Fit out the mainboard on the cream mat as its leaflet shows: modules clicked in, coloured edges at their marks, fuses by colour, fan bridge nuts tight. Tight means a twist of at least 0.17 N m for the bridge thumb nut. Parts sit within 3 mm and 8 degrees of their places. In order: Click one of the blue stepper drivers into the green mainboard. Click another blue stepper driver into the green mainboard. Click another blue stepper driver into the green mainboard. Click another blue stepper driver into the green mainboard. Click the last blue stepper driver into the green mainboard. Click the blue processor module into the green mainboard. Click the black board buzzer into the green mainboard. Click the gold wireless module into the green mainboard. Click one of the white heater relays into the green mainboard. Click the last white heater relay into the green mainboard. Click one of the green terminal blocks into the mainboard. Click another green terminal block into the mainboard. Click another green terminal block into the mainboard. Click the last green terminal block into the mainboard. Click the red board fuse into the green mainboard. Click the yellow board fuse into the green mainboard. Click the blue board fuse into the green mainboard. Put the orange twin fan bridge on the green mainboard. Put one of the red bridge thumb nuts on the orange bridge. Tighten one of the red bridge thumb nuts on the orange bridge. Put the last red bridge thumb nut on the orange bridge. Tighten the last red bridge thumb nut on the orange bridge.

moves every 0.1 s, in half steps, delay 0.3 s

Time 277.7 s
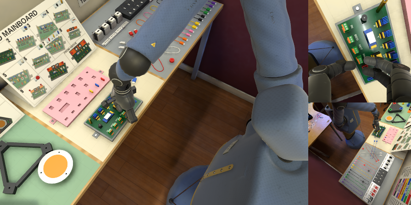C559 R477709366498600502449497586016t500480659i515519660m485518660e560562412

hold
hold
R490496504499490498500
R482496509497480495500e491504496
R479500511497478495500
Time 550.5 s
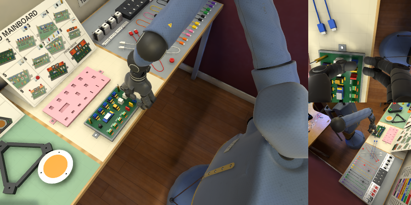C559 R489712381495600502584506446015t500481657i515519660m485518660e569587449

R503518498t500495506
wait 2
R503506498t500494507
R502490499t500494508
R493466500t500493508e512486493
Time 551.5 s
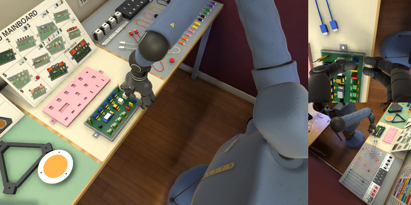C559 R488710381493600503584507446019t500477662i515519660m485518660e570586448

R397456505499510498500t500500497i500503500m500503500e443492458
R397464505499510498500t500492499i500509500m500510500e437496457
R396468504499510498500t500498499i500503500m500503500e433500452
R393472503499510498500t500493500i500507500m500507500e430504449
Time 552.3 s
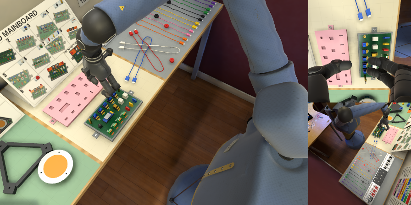C559 R451690384498600500578502437039t500468659i515530660m485530661e551580430

R415486504500508500500e439514444
R440490502
R464494499501502502500
R486498500
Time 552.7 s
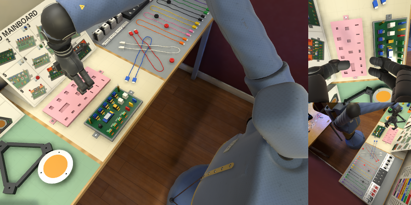C559 R428686385499600499573500432047t500465659i515534660m485534661e535582418

hold
R501498497
hold
hold
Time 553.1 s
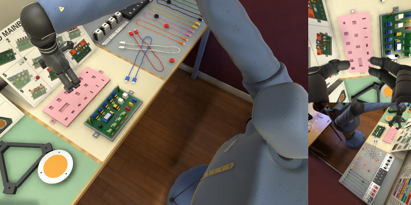C559 R419685386500600499571500430047t500465659i515534660m485534661e529584411

B501505501
B502514504
B504524507
B505533510
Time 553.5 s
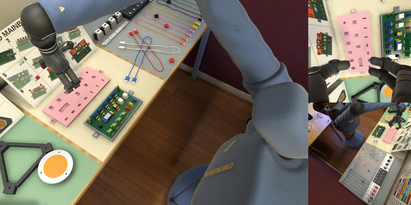C559 R419685386499600499572500430047t500465659i515534660m485534661e529584411

B506541513
B507549515
B508556517
B509562519
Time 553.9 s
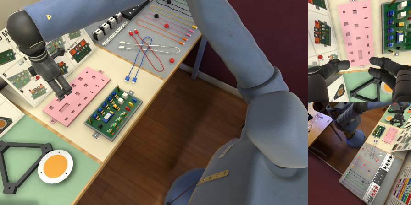C559 R411685375499600499573500432047t500465659i515534660m485534661e520584403

B510566521
B510569521
B510570521
B510569522
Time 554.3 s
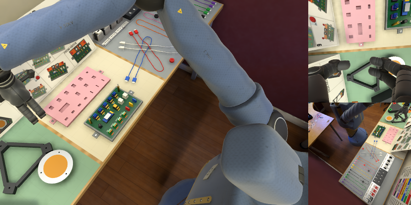C559 R391685349499600499576500435047t500465659i515534660m485534661e499584381

B509567522
B509564520
B509560518
B508553516
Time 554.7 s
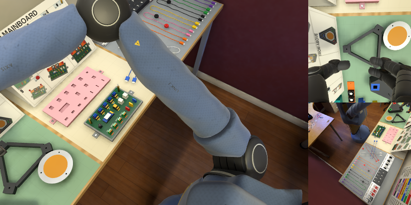C559 R368685313499600499580500440047t500465659i515534660m485534661e474583353

B506546514
B505538512
B505529509
B503519506
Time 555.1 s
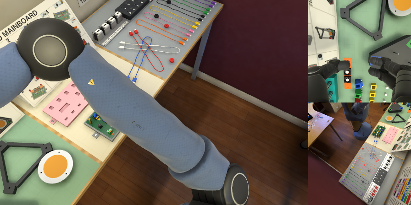C559 R350685282499600499583500445047t500465659i515534660m485534661e454583327

hold
hold
hold
hold
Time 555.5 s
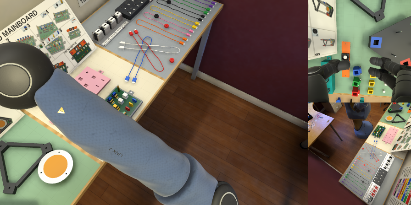C559 R341685265499600500585500447047t500465659i515534660m485534661e444583313

hold
hold
hold
R493504500
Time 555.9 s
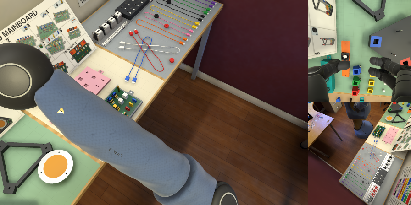C559 R342685265499600499585500447047t500465659i515534660m485534661e444584313

R479512501
R457526503
R440540507
R433558509500502500500
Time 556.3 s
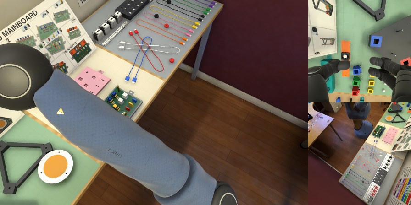C559 R341686265499600499585500447047t500465659i515534660m485534661e443584313

R432570507
R448576507501502502500
R467572504
R487554501
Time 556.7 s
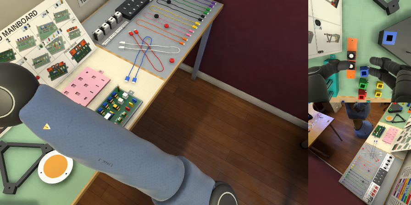C559 R330694267500600499585499447047t500465659i515534660m485534661e435592307

R496534498
R501514497
hold
hold
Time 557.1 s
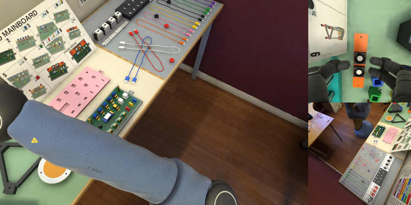C559 R321709268500600499584500446047t500465659i515534660m485534661e427602305

hold
R504508500
R506518501
R504526500e495514508
R502526499
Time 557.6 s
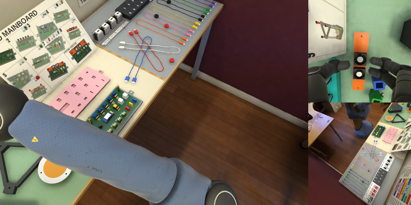C559 R321712268499600499584500446047t500465659i515534660m485534661e427603306

R502520499
R502514499
R502508499
R501504497
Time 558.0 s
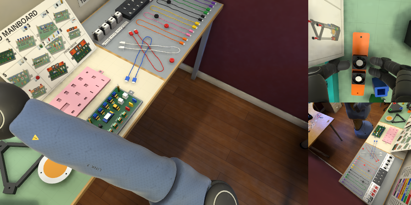C559 R322717268499600499584500446047t500465659i515534660m485534661e426605308

hold
Rt500503500i500496500m500497500
Rt500504500i500495500m500496500
Ri500495500m500495500
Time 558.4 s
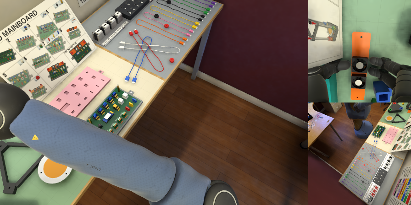C559 R322719269499600499584500446047t500465659i515534660m485534661e426607308

Rt500506500i500495500m500495500
Ri500495500m500495500
Rt500500499i500499500m500499500
R502498499t500502498i500497498m500497498
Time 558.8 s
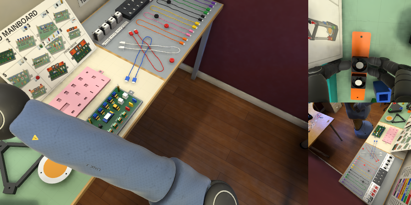C559 R322719268499600499584500446040t500468659i515530660m485531660e426607308

Rt500505497i500495497m500495497
Rt500507497i500494497m500494497
Ri500495498m500495498
R501496497t500508497i500494498m500494498
R501486497
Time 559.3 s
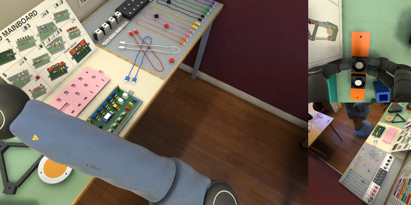C559 R322719269499600499584500446037t500469658i515528660m485528660e426607308

R502472499
R503450498501498502500
R508432495
R523420488500494500500
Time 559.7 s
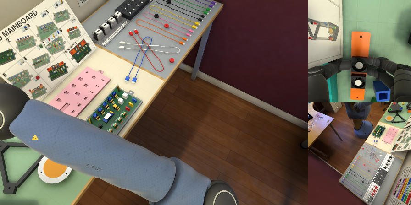C559 R322718269499600499584500446036t500469659i515528660m485528660e426606308

R542422483500490500500
R557434478500486500500e539448509
R567446472500482500500
R575456469501480497500
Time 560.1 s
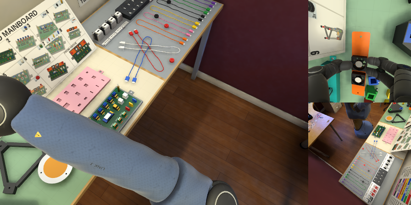C559 R325704267499600499586501449034t500470658i515528660m485526660e430599307

R581464468501480497500
R583472467499480498500t500508497i500493498m500495499
R583478467500480500500
R585482466500478500500e537472522
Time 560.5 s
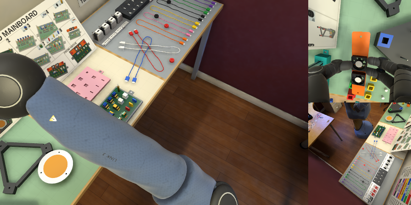C559 R340693262498600500592501460034t500470658i515528660m485526660e440588311

R585486463501478497500e535474518
R587488465501478497500e533478522
R585492466499478498500e529482524
R586496468499478498500
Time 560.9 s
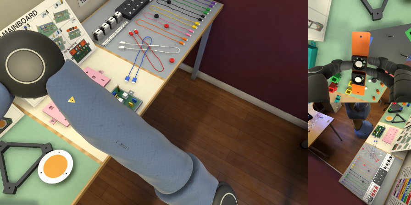C559 R357689255498600500597502475034t500471659i515528660m485526660e449580317

R585500466499478498500
R579504467501480497500
R567508472501484497500
R547510480499488498500e508500509
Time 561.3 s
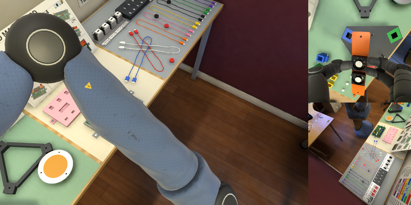C559 R375688248498600500600502491034t500471659i515528660m485526660e457575322

R528510488
R512506493499498498500
hold
hold
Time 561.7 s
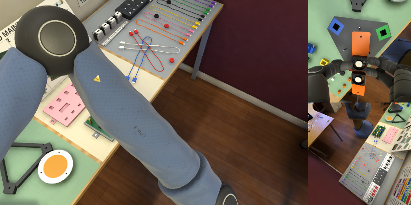C559 R388690243498600500600502502034t500471659i515528660m485526660e460574325

R502498499
hold
B502495493
B504485481
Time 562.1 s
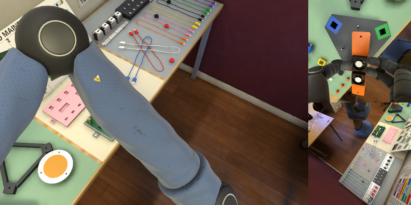C559 R388691243499600499600501502034t500471659i515528660m485526660e460574325

B507474467
B509464454
B510455443
B511449435
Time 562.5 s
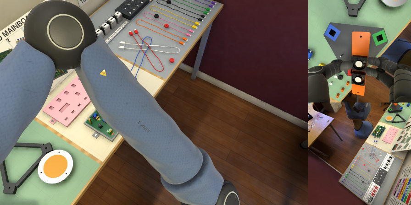C559 R390691252499600500600501498034t500471659i515528660m485526660e463574330

B513444428
B513441425
B513439424
B513441426
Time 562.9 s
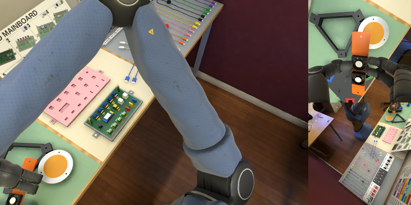C559 R403691297499600499598501481034t500471659i515528660m485526660e487574358

B512446430
B511451438
B510459448
B508469460
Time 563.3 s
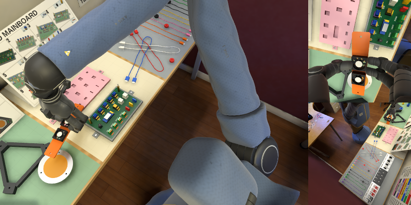C559 R431691350498600499592501460034t500471659i515528660m485526660e526574391

B505479473
B502490487
hold
hold
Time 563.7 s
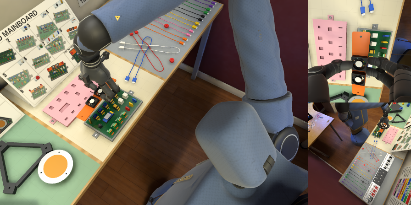C559 R455691380498600499585501448034t500471659i515528660m485526660e557574409

hold
hold
hold
hold
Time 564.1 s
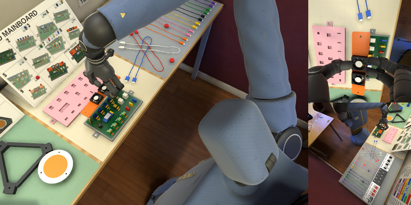C559 R457691381499600500584501446034t500471659i515528660m485526660e562574411

hold
R501504497501500506500
R504512495501502513500
R507520496502502518500
